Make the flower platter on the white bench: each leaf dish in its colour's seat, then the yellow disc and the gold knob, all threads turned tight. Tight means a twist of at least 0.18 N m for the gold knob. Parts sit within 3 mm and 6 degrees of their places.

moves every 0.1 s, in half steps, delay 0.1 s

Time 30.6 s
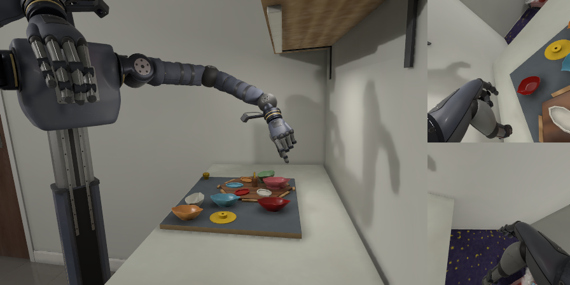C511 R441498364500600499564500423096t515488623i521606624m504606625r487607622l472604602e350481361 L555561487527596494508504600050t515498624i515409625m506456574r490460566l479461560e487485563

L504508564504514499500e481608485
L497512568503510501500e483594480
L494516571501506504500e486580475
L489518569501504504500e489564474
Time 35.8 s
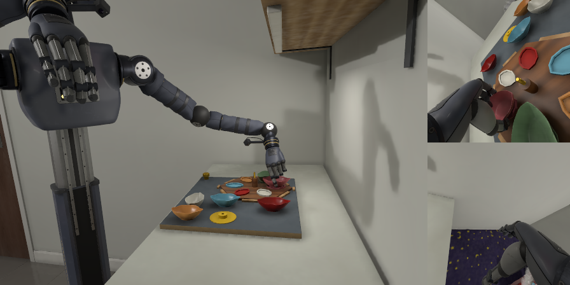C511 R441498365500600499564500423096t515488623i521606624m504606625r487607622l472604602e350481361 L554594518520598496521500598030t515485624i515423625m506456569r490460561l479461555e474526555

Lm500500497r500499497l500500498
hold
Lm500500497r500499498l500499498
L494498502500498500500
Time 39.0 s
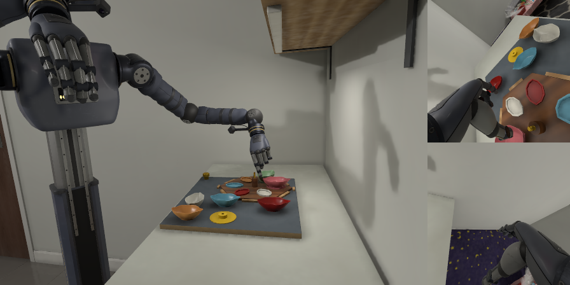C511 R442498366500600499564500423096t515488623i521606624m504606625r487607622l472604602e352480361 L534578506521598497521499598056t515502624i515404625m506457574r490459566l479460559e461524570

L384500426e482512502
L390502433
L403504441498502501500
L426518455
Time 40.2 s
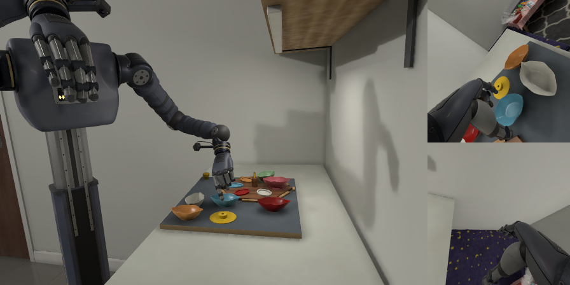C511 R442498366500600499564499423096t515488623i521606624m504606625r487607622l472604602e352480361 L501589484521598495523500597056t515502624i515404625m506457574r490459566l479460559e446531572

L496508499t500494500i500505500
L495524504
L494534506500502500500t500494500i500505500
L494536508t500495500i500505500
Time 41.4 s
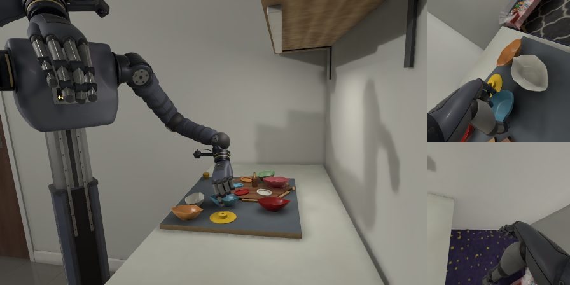C511 R441498365500600499564500423096t515488623i521606624m504606625r487607622l472604602e352480361 L500597484520598495525500597034t515487624i515420625m506457574r490459566l479460559e445533570

Lt501496500i501504500r500500499
Lt501491499i501508499m500500497r500500497l500500498
Lt501488499i501511499
Lm500500497r500500497l500500497
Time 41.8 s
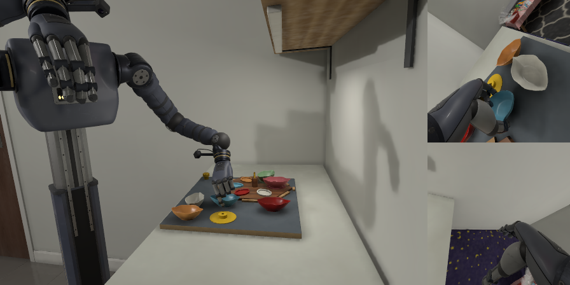C511 R441498365500600499564500423096t515488623i521606624m504606625r487607622l472604602e352480361 L500597485520598495525500597032t515487624i515422625m506457573r490459565l479460559e445533570

L496494501t500488499i501512499m500500497r500500497
L496480501m500500497l501499498
L497456503m500500497r500500497l501499498
L497432505500496500500m500500497l500499498
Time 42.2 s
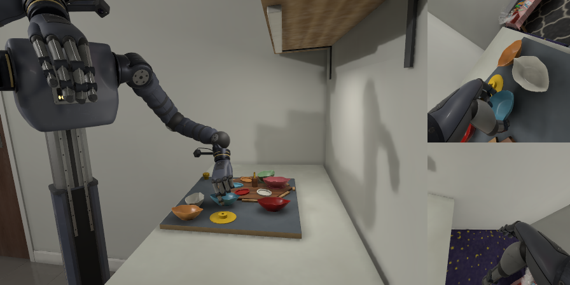C511 R441498365500600499564500423096t515488623i521606624m504606625r487607622l472604602e352480361 L500595484520598495525500597031t515486624i515423625m506457569r491459561l479460556e446532571

L498430507500488500500t501488499m500500497r499500497l500500498e516494499
L498448513500476500500
L500472521498458501500m500499497r500499498l500500498
L505490528498442501500
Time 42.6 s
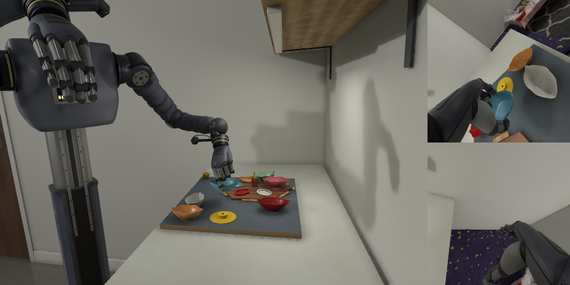C511 R441498365500600499564500423096t515488623i521606624m504606625r487607622l472604602e352480361 L500582486521598497516500599031t515486624i515423625m506457565r490460558l479459553e444529574

L506500532500428500500
L507502535500420500500m500499499r499499499l500499499e439564448
L508502537500416500500e437574428
L508502537500416500500e444574413
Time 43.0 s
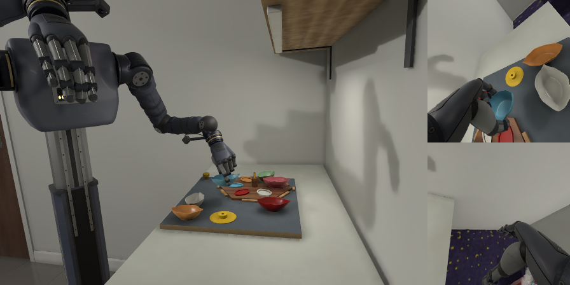C511 R441498365500600499564500423096t515488623i521606624m504606625r487607622l472604602e352480361 L502580493520598507466500594031t515486624i515423625m506455563r490458557l478459552e428536572

L510502539500416500500r500499499e459572400
L512502538502416499500e479562404
L512502538502416499500e506546422
L511502541500414500500e536530450
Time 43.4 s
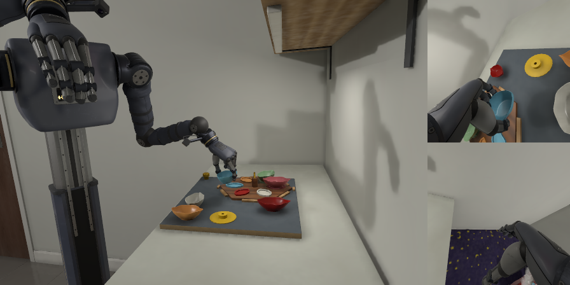C511 R441498365500600499564500423096t515488623i521606624m504606625r487607622l472604602e352480361 L505580501512598517418500557032t515486624i515423625m506455563r490457556l478458551e414548557

L511504541500414500500e550528452
L514502542502416499500e562528446
L513502540503416501500e564530431
L513502540501416502500e570528431
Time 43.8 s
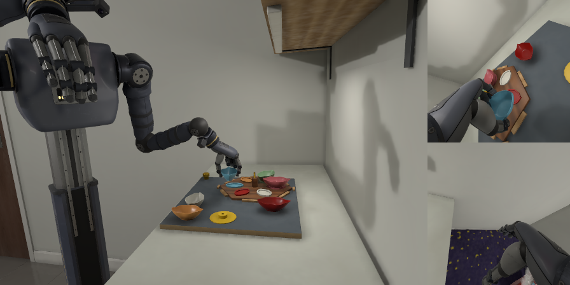C511 R441498365500600499564500423096t515488623i521606624m504606625r487607622l472604602e352480361 L507580510500598520400500498032t515486624i515423625m506455563r490457556l478458551e417552549

L513502540501416502500e575522432
L514502542502416499500e576520423
L512502542502416499500e573518415
L512502542501416502500e576512416
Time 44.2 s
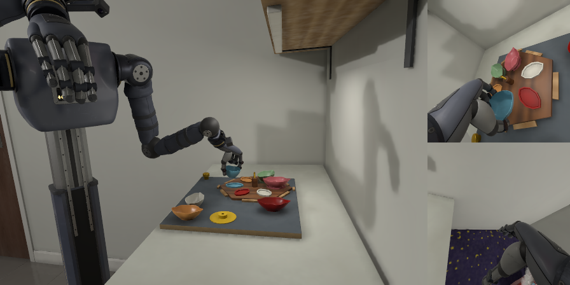C511 R441498365500600499564500423096t515488623i521606624m504606625r487607622l472604602e352480361 L510580518488598516420500440032t515486624i515423625m506455563r490457556l478458551e426556538

L510502537499424503500e573504422
L508500531501438502500e560502411
L504512524501454502500e541500407
L501532515500472500500e527498426
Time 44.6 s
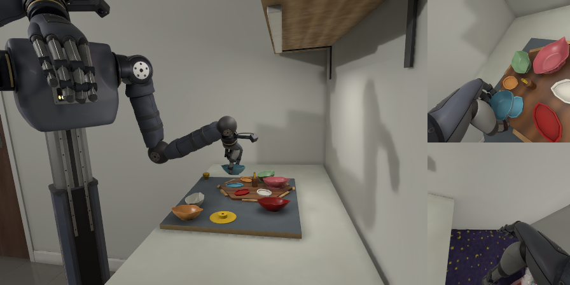C511 R441498365500600499564500423096t515488623i521606624m504606625r487607622l472604602e352480361 L512580526481598508463500407032t515486624i515423625m506455563r490457556l478458551e435558524

L500544506500486500500
L499542503
L499530503
hold
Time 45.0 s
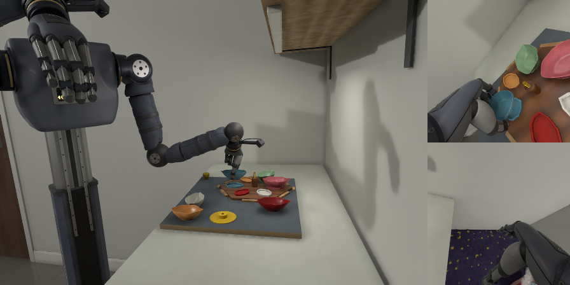C511 R441498365500600499564500423096t515488623i521606624m504606625r487607622l472604602e352480361 L513587528480598505476500403032t515486624i515423625m506455563r490457556l478458551e436559515

hold
hold
hold
L496502501
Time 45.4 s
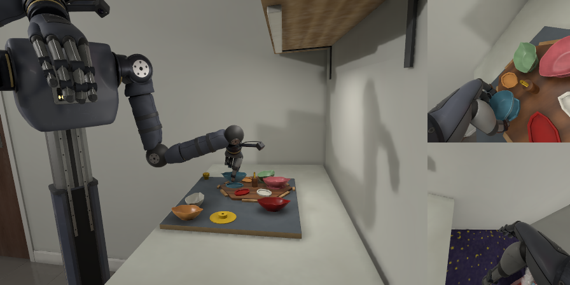C511 R441498365500600499564500423096t515488623i521606624m504606625r487607622l472604602e352480361 L513589528480598505476500403032t515486624i515423625m506455563r490457556l478458551e435559515

L494502502
hold
hold
hold
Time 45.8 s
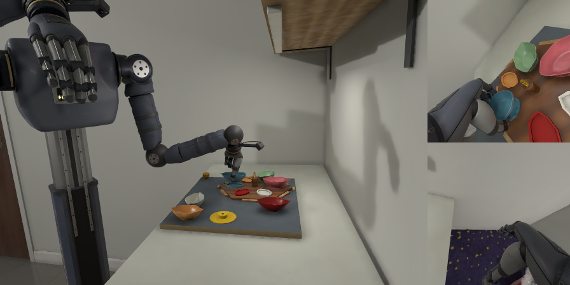C511 R441498365500600499564500423096t515488623i521606624m504606625r487607622l472604602e352480361 L512589528480598505476500403032t515486624i515423625m506455563r490457556l478458551e435559515

L496512501
L497522503
L497526503
L497524505
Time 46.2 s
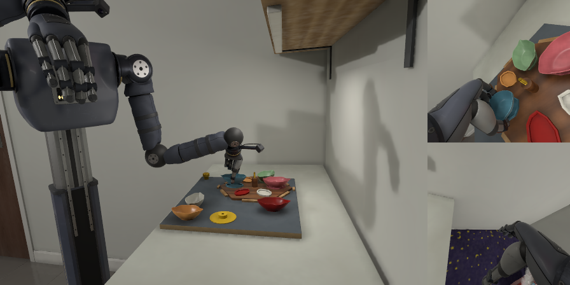C511 R441498365500600499564500423096t515488623i521606624m504606625r487607622l472604602e352480361 L512592528480598505476500403032t515486624i515423625m506455563r490457556l478458551e434559515

L497516503
hold
hold
Lt501491499i500508499
L496502501500498500500t500497500i500503500
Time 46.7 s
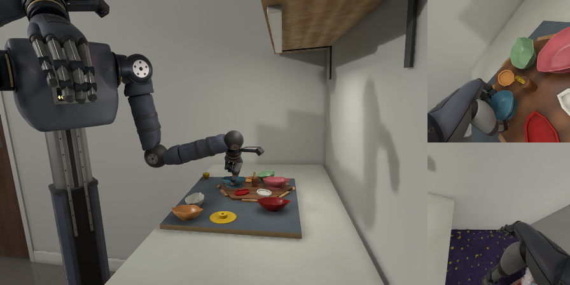C511 R441498365500600499564500423096t515488623i521606624m504606625r487607622l472604602e352480361 L512594529480598505476500403032t515486624i515423625m506455563r490457556l478458551e434559515

Lt500501500i500499500
Lt500502500i501498500
Lt500503500i500497500
Lt500504500i500496500
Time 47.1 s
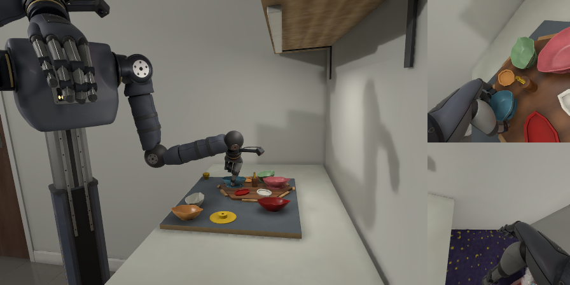C511 R441498365500600499564500423096t515488623i521606624m504606625r487607622l472604602e352480361 L512594529480598505477500403035t515488624i515421625m506455563r490457556l478458551e434559515

Lt500511500i500488500m500501505r500500503l501502502
Lt500513500i500485500m500502507r500501504l500502505
Li500489500m500502507r500502507l500501504
Lm500500506r500501504l500501502
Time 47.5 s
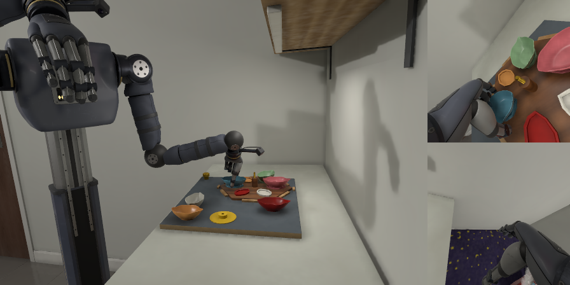C511 R441498365500600499564500423096t515488623i521606624m504606625r487607622l472604602e352480361 L512594529480598505477500403053t515499624i515407626m506457568r490458559l478460554e434559515

Lm500500505r500499503l500500502
Lr500500502
L498500501r500500502l501500502
L498486501l501500502
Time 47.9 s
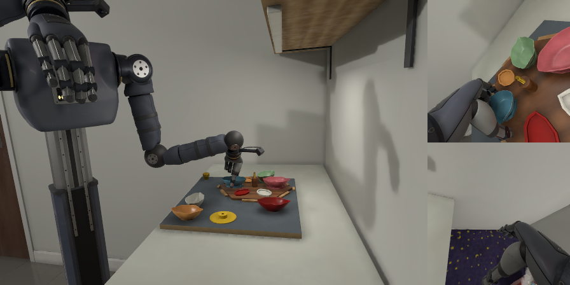C511 R441498365500600499564500423096t515488623i521606624m504606625r487607622l472604602e352480361 L512594529480598505477500403057t515502624i515404625m506457574r490459564l478460557e434559515

L498468501500502500500r500500501
L492454496500506500500r500501501l500500502
L483450487501514502500
L469466470501532504500r500501501
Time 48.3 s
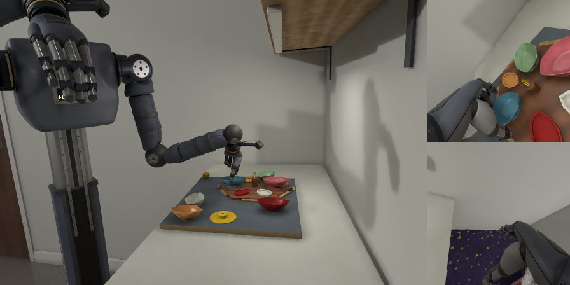C511 R441498365500600499564500423096t515488623i521606624m504606625r487607622l472604602e352480361 L512587528480598506474500404057t515502624i515404625m506457574r490459565l479461559e434559515

L455488453501548504500e464504512
L441500435502566506500e442504523
L428502420504580505500e433500532
L422504414504586505500e435496540
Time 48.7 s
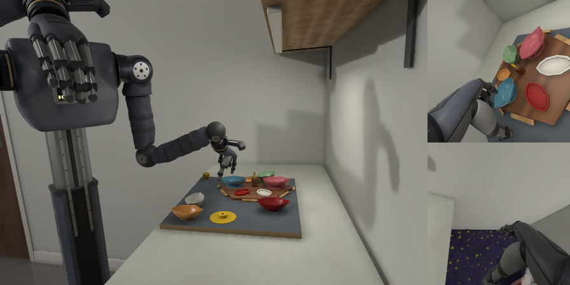C511 R441498365500600499564500423096t515488623i521606624m504606625r487607622l472604602e352480361 L504584519480597514444500417057t515502624i515404625m506457574r490460566l478461560e424560520

L420504415506588504500e445490545
L420502415506588504500e480484569
L422502416505588503500e535478596
L427506425507580502500e563478585
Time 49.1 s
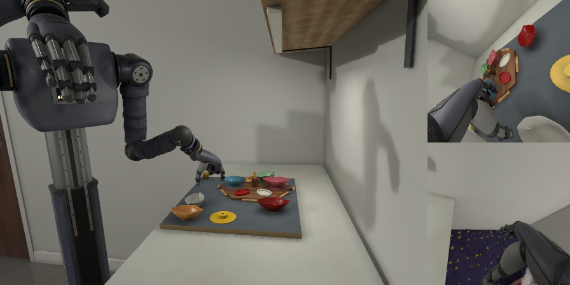C511 R441498365500600499564500423096t515488623i521606624m504606625r487607622l472604602e352480361 L486583498493595529403500475057t515502624i515404625m506457574r490460566l478461560e408556535

L435508437506570500500e553486546
L451510453504552501500e536496514
L467516469503536501500e526504496
L484524484500518500500e521510487
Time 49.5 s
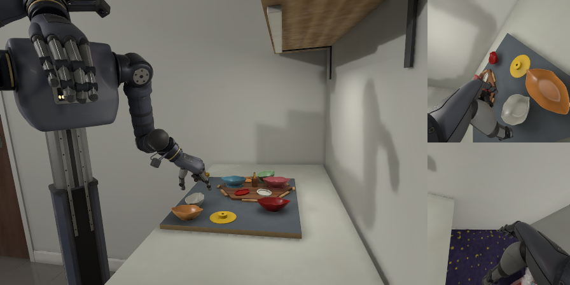C511 R441498365500600499564500423096t515488623i521606624m504606625r487607622l472604602e352480361 L475584486507594534402500520057t515502624i515404625m506457574r490460566l478461560e415551552

L494532496
L499524503
hold
hold
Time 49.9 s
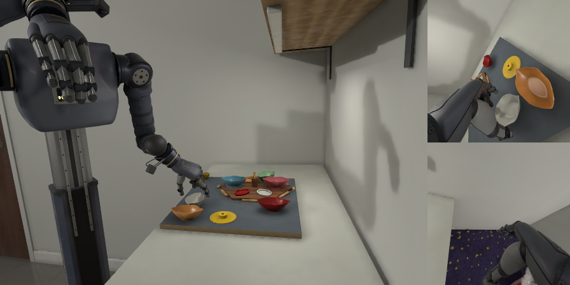C511 R441498365500600499564500423096t515488623i521606624m504606625r487607622l472604602e352480361 L474589484509594533403500525057t515502624i515404625m506457574r490460566l478461560e415550553

hold
L497516503500502500500t500495500i500504500
L496532508t500494500
L497540511t500494500i500504500
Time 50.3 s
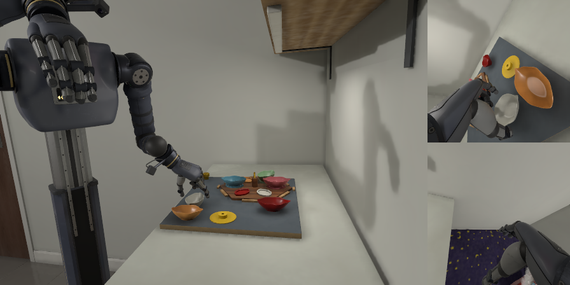C511 R441498365500600499564500423096t515488623i521606624m504606625r487607622l472604602e352480361 L474591484509594533403500526053t515500624i515407626m506457574r490460566l478461560e415550554

L497536509t500494500i500504500
L496524506t500494500i500504500
Lt500494500i500504500
Lt500495500i500504500
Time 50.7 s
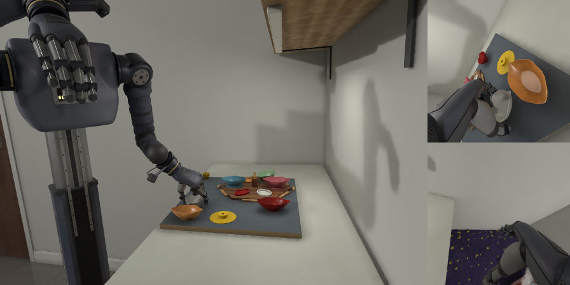C511 R441498365500600499564500423096t515488623i521606624m504606625r487607622l472604602e352480361 L473597486509594533403500526044t515493624i515411626m506457574r490460566l478461560e414549555

Lt500495500i500504500
Lt500496500i500504500
Lt500497500i500505500
Lt500497500i500505500
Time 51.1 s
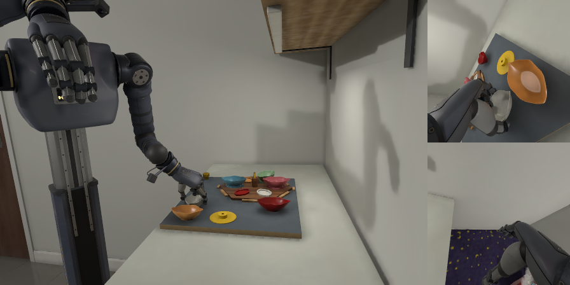C511 R441498365500600499564500423096t515488623i521606624m504606625r487607622l472604602e352480361 L473597486509594533403500526035t515487624i515417626m506457574r490460566l478461560e414549555

Lt500497500i500505500
Lt500501500i500501500
Lt500496500i500504500m500500499r500500499l501500499
Lt501491499i501508499m500500497r500500497l501500497
L499498503t501488499i501511499
L499486503m500500497r500500497
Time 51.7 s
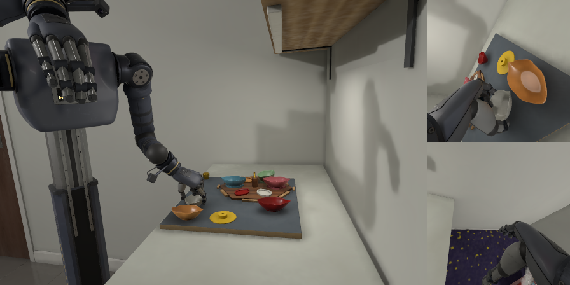C511 R441498365500600499564500423096t515488623i521606624m504606625r487607622l472604602e352480361 L473597486509594533403500526031t515486624i515421625m506457573r490460565l479461558e414549555

L499468503t501488499i501511499m500500497r500500497l500500498
L503444503m500500497l500500498
L512428505499498498500m500500497r500500497l500499498e536520467
L538438513499490498500m500500497r500500497l501499498e549524457
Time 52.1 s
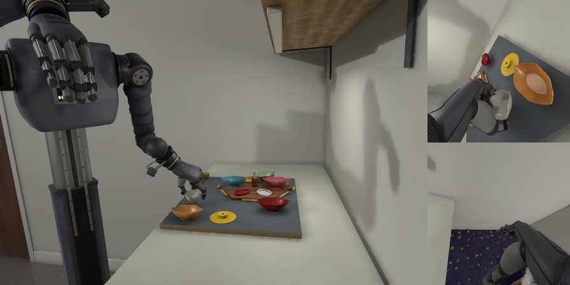C511 R441498365500600499564500423096t515488623i521606624m504606625r487607622l472604602e352480361 L474590486509594533403500526030t515484624i516422625m506457569r490460561l479460555e414549555

L568462520500482500500e559528447
L598486525501476502500m500500497r500499498l500499498e570528437
L619498529502472499500e581526432
L628502532502470499500e591520431
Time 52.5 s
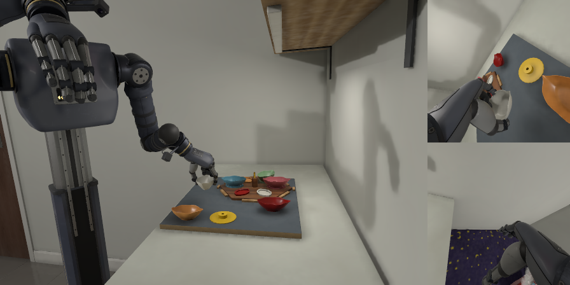C511 R441498365500600499564499423096t515488623i521606624m504606625r487607622l472604602e352480361 L487580489505594534401500515030t515484624i516422625m506457566r490460558l479459553e422552550

L629502534500468500500m500499498r499499499l500499498e595514429
L629500534499468498500e599506430
L626500533499470498500
L617500531499472498500m500499500r500499499
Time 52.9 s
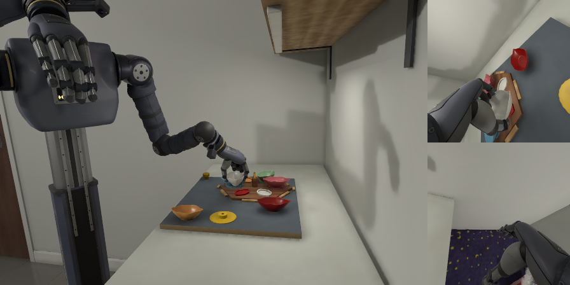C511 R441498365500600499564500423096t515488623i521606624m504606625r487607622l472604602e352480361 L515581496497594534400499492030t515484624i516422625m506456563r490459557l478458551e438554540

L604502527499476498500
L574520520501482497500
L544536513501488497500
L517544507
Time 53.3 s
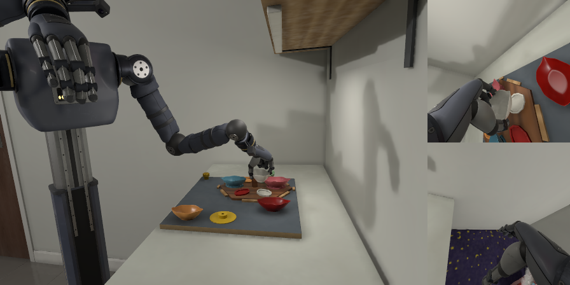C511 R441498365500600499564500423096t515488623i521606624m504606625r487607622l472604602e352480361 L537582501490594533403499474031t515484624i516422625m506455563r490458556l478458551e453552531

L503538503
L496524501
hold
hold
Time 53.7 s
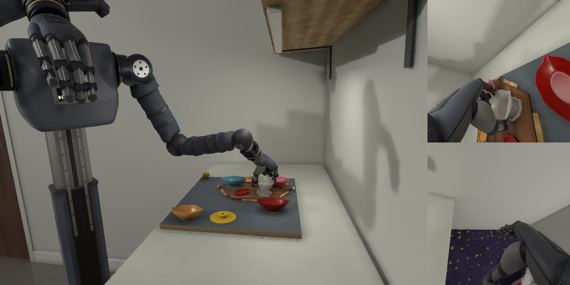C511 R441498365500600499564500423096t515488623i521606624m504606625r487607622l472604602e352480361 L540589502490594533404500472031t515484624i516422625m506455563r490458556l478458551e453552530

hold
L494512502
L492522502
L493526504500498500500
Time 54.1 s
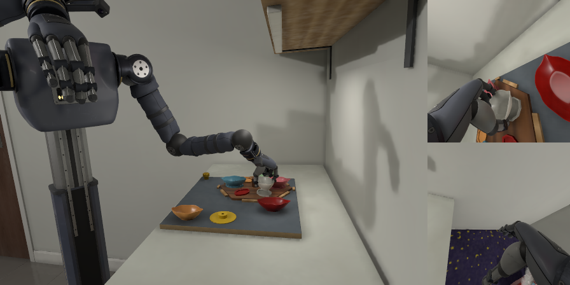C511 R441498365500600499564500423096t515488623i521606624m504606625r487607622l472604602e352480361 L540589502491594533404500472031t515484624i516422625m506455563r490458556l478458551e452552530

L495524504
L497516503
hold
hold
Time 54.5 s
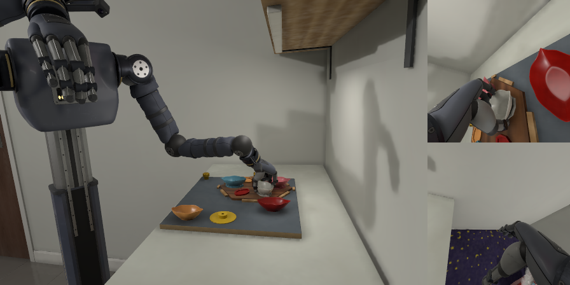C511 R441498365500600499564500423096t515488623i521606624m504606625r487607622l472604602e352480361 L539595502490594533404500471031t515484624i516422625m506455563r490458556l478458551e451553529

hold
hold
hold
L497502503
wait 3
Lt501494500i500506500
Lt501500500i500501500
Lt500501500i500499500
Lt500502500i500497500
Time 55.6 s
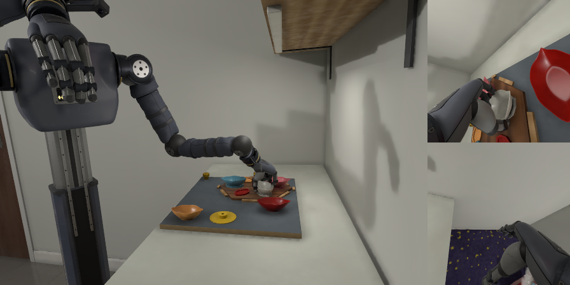C511 R441498365500600499564500423096t515488623i521606624m504606625r487607622l472604602e352480361 L539595502490594533404500471032t515485624i515421625m506455563r490458556l478458551e451553530

Lt499503500i500496500
Lt500508500i500492500m500501503r500501502l500501501
Lt500515500i500486500m500501507r500503503l501503503
Lm500502507r500501506l500501504
Lm500500506r500500504l500501503
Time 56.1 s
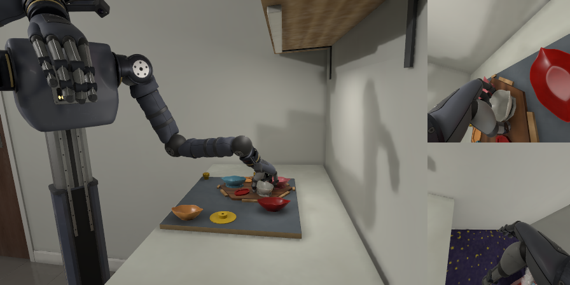C511 R441498365500600499564500423096t515488623i521606624m504606625r487607622l472604602e352480361 L539595502490594533404500471046t515494625i515411626m506456566r490459558l478459552e451553530

Lm500500505r500501503l500501506
L496494501r500500502
L496480501r500500502
L497464499500498500500r500500502
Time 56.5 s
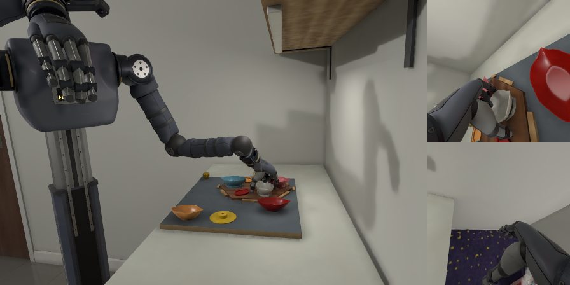C511 R441498365500600499564500423096t515488623i521606624m504606625r487607622l472604602e352480361 L539595502490594533404500471057t515502624i515405625m506457573r490460562l478461557e451553530

L499450496498494501500r500500502
L499452485497484499500r500500502e540490455
L500472468496470499500e546488428
L503490451495454497500
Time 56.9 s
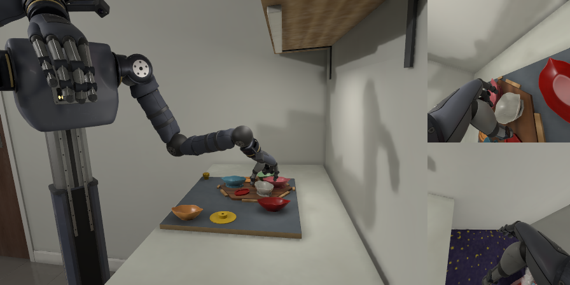C511 R441498365500600499564500423096t515488623i521606624m504606625r487607622l472604602e352480361 L539586502489594532405500468057t515502624i515405625m506457574r490460565l478461559e454552528

L506498433492438496500
L504500423492428494500
L503498417494422494500
L502498422496426493500
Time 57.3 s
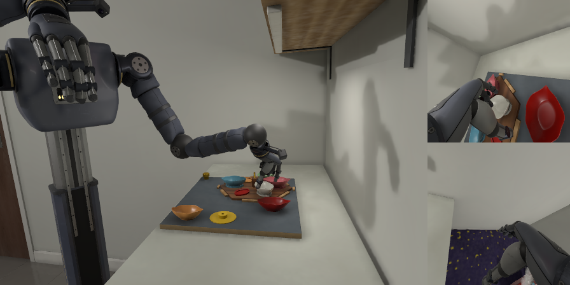C511 R441498365500600499564500423096t515488623i521606624m504606625r487607622l472604602e352480361 L541584487480596520429500430057t515502624i515405625m506457574r490460566l478461559e461549506

L499498433496436493500
L497502453498450492500
L496508470498466494500
L495518485499480498500
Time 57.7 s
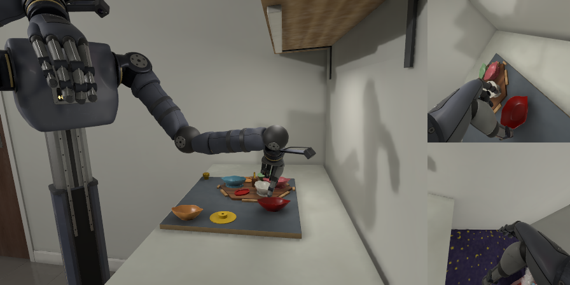C511 R441498365500600499564500423096t515488623i521606624m504606625r487607622l472604602e352480361 L542584472479598507469500405057t515502624i515405625m506457574r490460566l478461559e469538486

L494526496
L494524502
hold
hold
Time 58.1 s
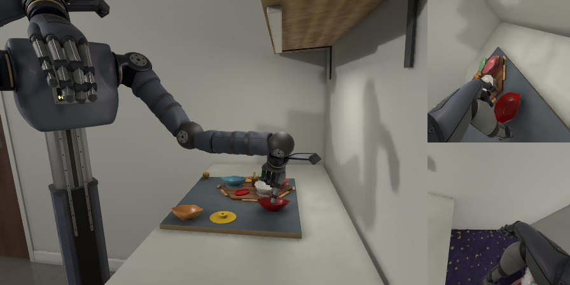C511 R441498365500600499564500423096t515488623i521606624m504606625r487607622l472604602e352480361 L542589469479598505477500403057t515502624i515405625m506457574r490460566l478461559e471535483

hold
hold
L492514507t500495500i499505500
L490528509499500498500
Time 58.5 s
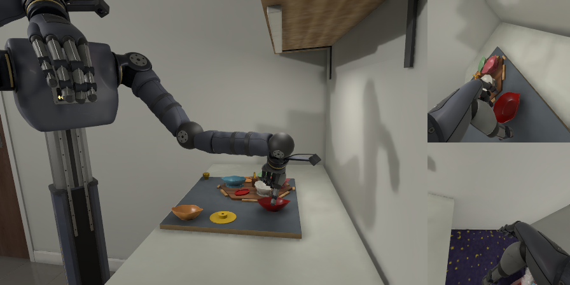C511 R441498365500600499564500423096t515488623i521606624m504606625r487607622l472604602e352480361 L542589469479598505477500403056t515502624i515405625m506457574r490460566l478461559e471535483

L490536509t500495500i500505500
L490532509t500495500i500505500
L490518508t500495500i500505500
Lt500495500i500505500
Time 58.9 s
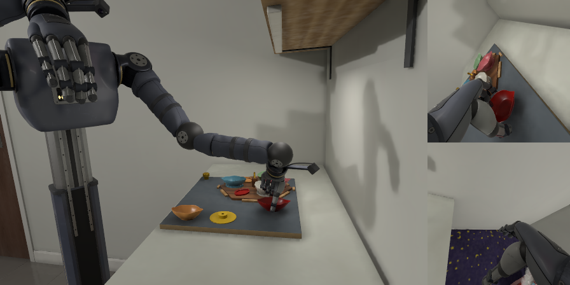C511 R441498365500600499564500423096t515488623i521606624m504606625r487607622l472604602e352480361 L541596470480598505477500403047t515496624i515411625m506457574r490460566l478461559e471535483

L493498504t500495500i500505500
Lt500496500i500505500
Lt500496500i500505500
Lt500496500i500505500
